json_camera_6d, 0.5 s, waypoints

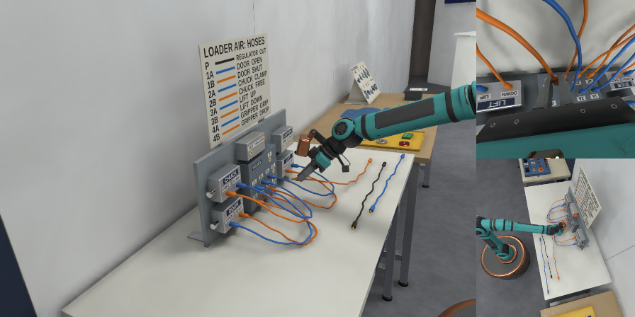R 226 65 1311, -63 67 38, -17 36 -92, 13. Camera 650, -8 -93 -36
{"arm": {"position": [0.226, 0.065, 1.311], "rotation": [0.755, 0.645, 0.116, -0.167, 0.360, -0.918], "gripper": 0.013}}

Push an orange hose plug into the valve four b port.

{"arm": {"position": [0.181, 0.093, 1.350], "rotation": [0.671, 0.736, -0.090, -0.493, 0.351, -0.796], "gripper": 0.000}}
